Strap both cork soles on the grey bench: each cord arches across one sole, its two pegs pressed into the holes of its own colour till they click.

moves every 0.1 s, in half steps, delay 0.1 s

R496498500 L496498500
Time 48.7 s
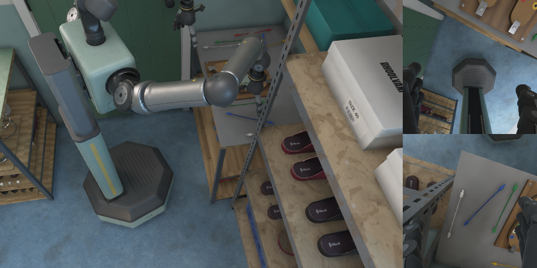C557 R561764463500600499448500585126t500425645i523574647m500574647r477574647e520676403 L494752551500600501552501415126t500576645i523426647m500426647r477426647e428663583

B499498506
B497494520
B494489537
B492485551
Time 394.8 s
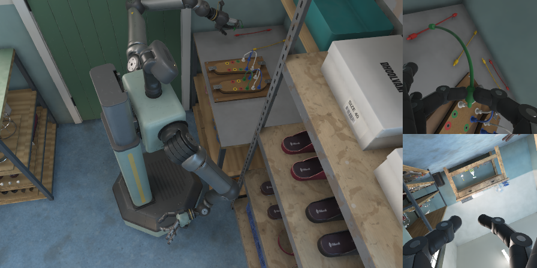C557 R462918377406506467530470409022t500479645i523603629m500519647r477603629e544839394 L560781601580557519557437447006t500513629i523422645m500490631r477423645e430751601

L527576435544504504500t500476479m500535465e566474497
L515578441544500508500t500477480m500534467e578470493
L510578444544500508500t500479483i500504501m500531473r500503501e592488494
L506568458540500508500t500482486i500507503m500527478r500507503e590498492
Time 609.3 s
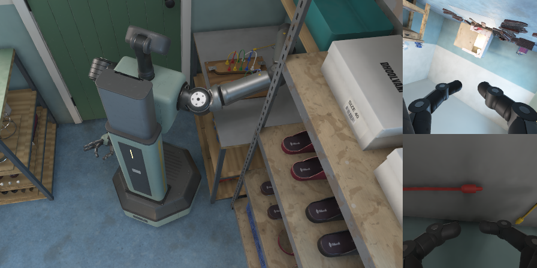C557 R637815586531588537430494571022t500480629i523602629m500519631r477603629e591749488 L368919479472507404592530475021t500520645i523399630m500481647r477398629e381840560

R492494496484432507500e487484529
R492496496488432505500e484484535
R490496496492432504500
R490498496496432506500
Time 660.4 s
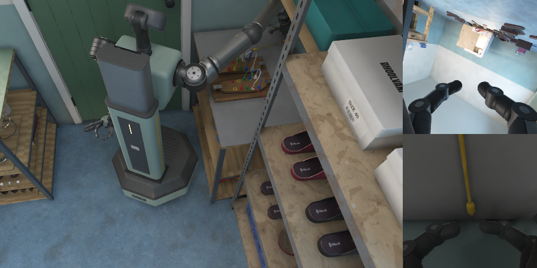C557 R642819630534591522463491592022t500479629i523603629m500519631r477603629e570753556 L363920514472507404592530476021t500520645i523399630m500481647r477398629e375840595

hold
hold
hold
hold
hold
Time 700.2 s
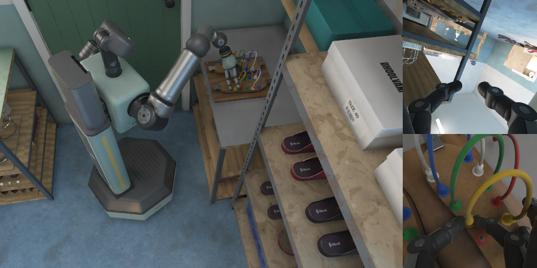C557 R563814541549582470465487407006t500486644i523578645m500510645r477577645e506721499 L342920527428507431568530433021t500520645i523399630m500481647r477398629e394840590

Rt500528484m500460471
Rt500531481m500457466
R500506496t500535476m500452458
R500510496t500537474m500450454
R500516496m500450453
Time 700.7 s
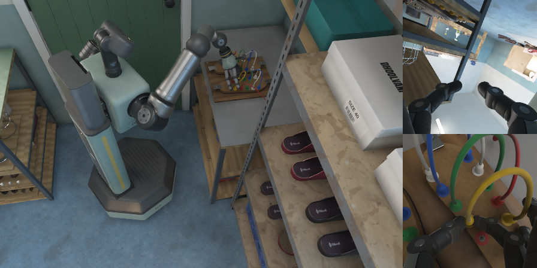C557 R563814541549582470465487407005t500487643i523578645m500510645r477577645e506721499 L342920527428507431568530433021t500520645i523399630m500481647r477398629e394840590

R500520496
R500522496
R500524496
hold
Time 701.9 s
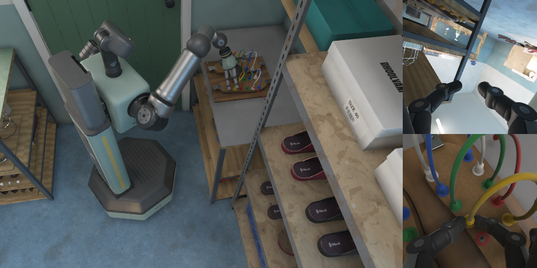C557 R563815541549582471465487407010t500486644i523596634m500513646r477596635e506721499 L342920527428507431568530433021t500520645i523399630m500481647r477398629e394840590

Rt500494502i500507495m500506501r500507494
R500494498496500500500t500494502m500502500
R502490498494500502500t500496502m500498500
R500492498t500499500m500495500
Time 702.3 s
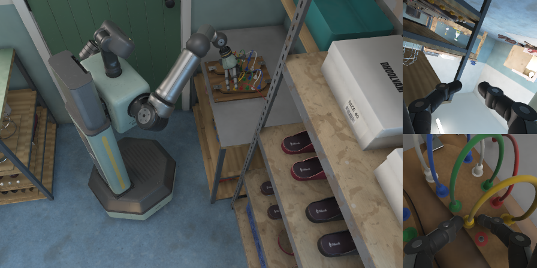C557 R563814541549581468465485407019t500481645i523602630m500517647r477602629e505722500 L342920527428507431568530433021t500520645i523399630m500481647r477398629e394840590

Rt500501500m500495500
Rm500495500
Rm500495500
Rm500495500
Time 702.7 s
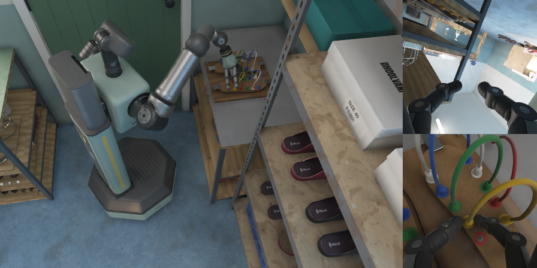C557 R563813541549581468465484407013t500481645i523602629m500512647r477602629e505722500 L342920527428507431568530433021t500520645i523399630m500481647r477398629e394840590

Rt500505498m500494497
Rt500518492i500496503m500475486r500497503
Rt500531482i500494505m500458467r500495504
Rt500539473i500494505m500450451r500494505
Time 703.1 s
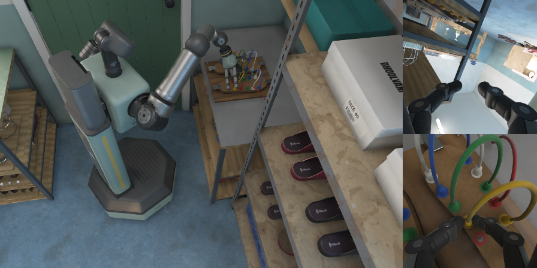C557 R563813541549581468465484407007t500485644i523599632m500509645r477601631e505722500 L342920527428507431568530433021t500520645i523399630m500481647r477398629e394840590

Rt500537474i500494505m500450452r500494505
Ri500494505r500494505
Rt500536475i500493505r500493505
Rt500536476i500493504r500493505
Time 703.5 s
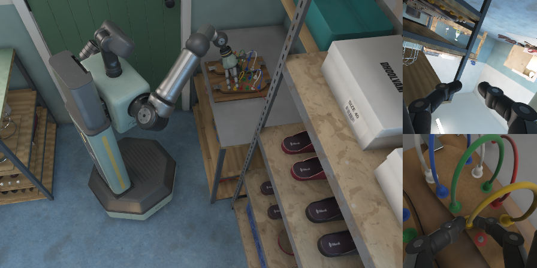C557 R563814541549581468465484407005t500486643i523593637m500509645r477593637e505722500 L342920527428507431568530433021t500520645i523399630m500481647r477398629e394840590

Ri500495504r500493504
Ri500494504r500493504
Ri500493504r500493504
R498494498t500536475i500497502r500493504
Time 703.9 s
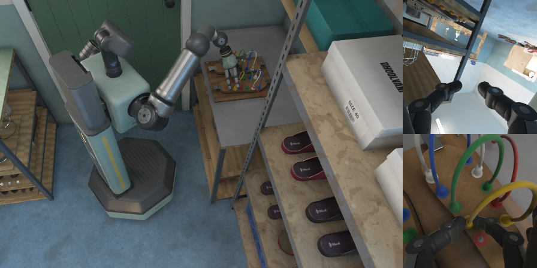C557 R563813541549581468465484407005t500486643i523586642m500509645r477585641e505722500 L342920527428507431568530433021t500520645i523399630m500481647r477398629e394840590

Ri500499500r500493503
R498494498500500500500i500499500
hold
Ri500497501r500499501
Ri500496502
R498498498
R498506498i500496502
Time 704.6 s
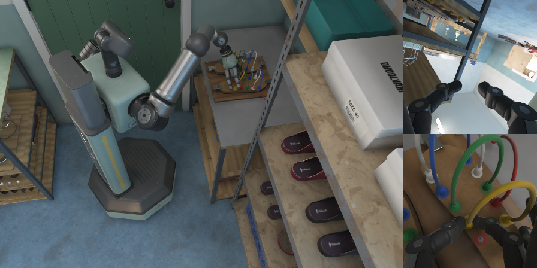C557 R563813541549581468465484407005t500486643i523581644m500509645r477578645e505722500 L342920527428507431568530433021t500520645i523399630m500481647r477398629e394840590

R498514498
R498520498
R500526498
R500526498
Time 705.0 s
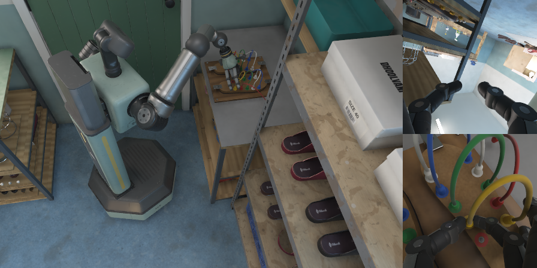C557 R563815541549581468465485408005t500487642i523579645m500510645r477578645e506723501 L342920527428507431568530433021t500520645i523399630m500481647r477398629e394840590

R498526498
hold
hold
R496512496t500533478i500499500m500449453
R496500496t500526486i500505497m500457468r500506497
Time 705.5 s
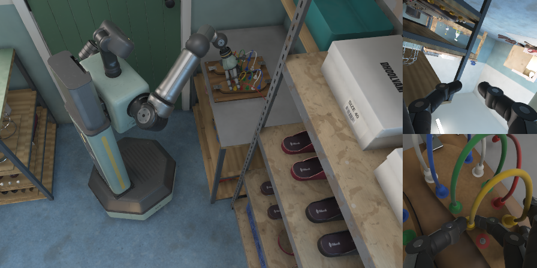C557 R563815541550581468465485408005t500488641i523579645m500511645r477578645e506723501 L342920527428507431568530433021t500520645i523399630m500481647r477398629e394840590

R496498496t500509498i500514492m500481491r500517490
R496496498t500495503i500519489m500503500r500517490
R490482500508500502500t500492503i500518488m500508501r500513491
R482462499518498503500t500492503i500513490m500509501r500511491
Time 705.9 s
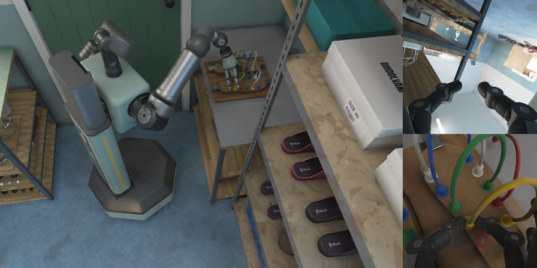C557 R563814541548582468465485407010t500485643i523594636m500513646r477593637e506721499 L342920527428507431568530433021t500520645i523399630m500481647r477398629e394840590

R474434491528492509500i500506495r500509493
R469416481529484517500t500498501i500504496m500502500
R475412469525474523500i500502498
R484420461517468529500e531470377
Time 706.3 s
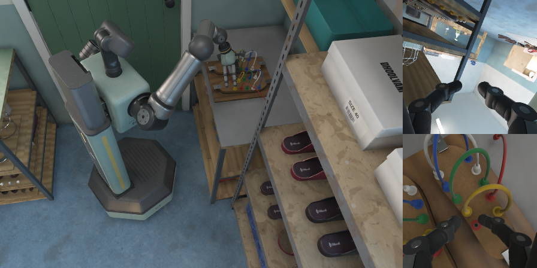C557 R557800540542590489474500403022t500479646i523601630m500519647r477603629e510707475 L342920527428507431568530433021t500520645i523399630m500481647r477398629e394840590

R494436464509468526500i500503497e528488405
R499448470505470520500t500501499
R501462478501478514500
R501472484500486510500
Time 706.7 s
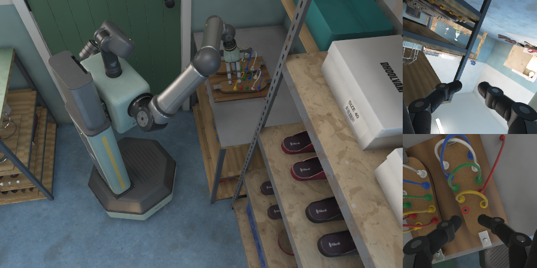C557 R556787533527596503496504400021t500480645i523600631m500519647r477603629e513705458 L342919527428507431568530433021t500520645i523399630m500481647r477398629e394840590

R500486492
R500496496500498500500
hold
R500500498500500500500
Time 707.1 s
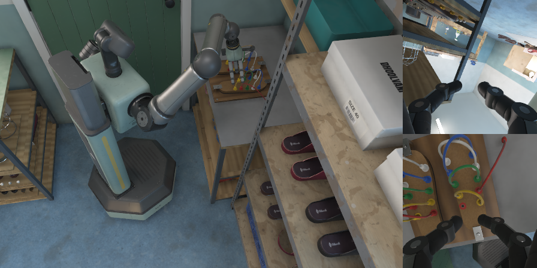C557 R556784532524597504501504400020t500481645i523600631m500519647r477603629e513705457 L342920527428507431568530433021t500520645i523399630m500481647r477398629e394840590

R500498496500502500500t500497500m500502500
R504498494504516500500t500495500m500504500
R510496490508532502500
R521494485512548503500
R527490481516562503500
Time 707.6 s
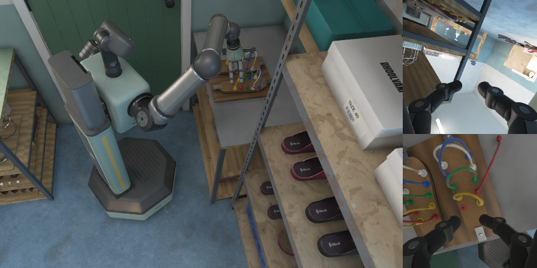C557 R557784531524597504489506401027t500477645i523601631m500521647r477603629e514705457 L342920527428507431568530433021t500520645i523399630m500481647r477398629e394840590

R529490479518570505500
R531492477520574505500
R531494477518574503500
R533492475518574503500
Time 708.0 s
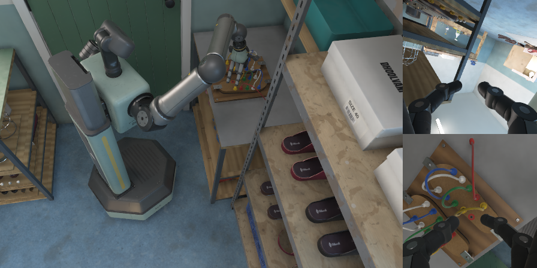C557 R564782526524597504437519425029t500476645i523601631m500523647r477603629e519709453 L342920527428507431568530433021t500520645i523399630m500481647r477398629e394840590

R531492477520574505500e510510490
R533494475520574505500e500500492
R533494475518572505500e502502494
R531496477518572505500e512510495
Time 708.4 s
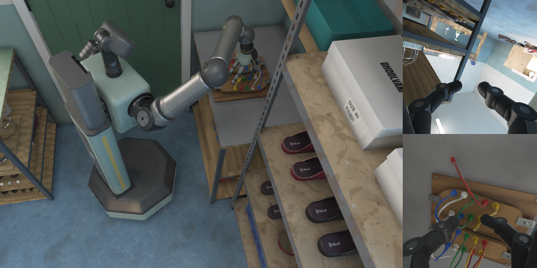C557 R572781521523597505407524473029t500476645i523601631m500523647r477603629e520710451 L342920527428507431568530433021t500520645i523399630m500481647r477398629e394840590

R533498477518572503500e516516493
R533500477518572505500e514516493
R533500477520574505500e506508494
R533502477520574505500e506508494
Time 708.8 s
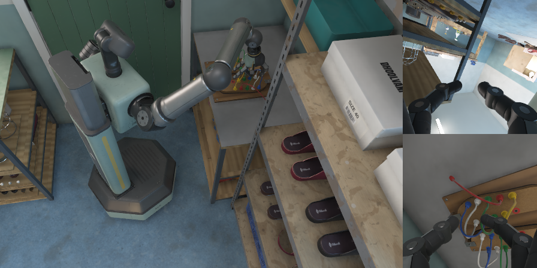C557 R579781517523597506406520529029t500476645i523601631m500523647r477603629e523713449 L342920527428507431568530433021t500520645i523399630m500481647r477398629e394840590

R531504475518574505500
R531508475518574507500
R531512477520572507500
R531512477520572505500
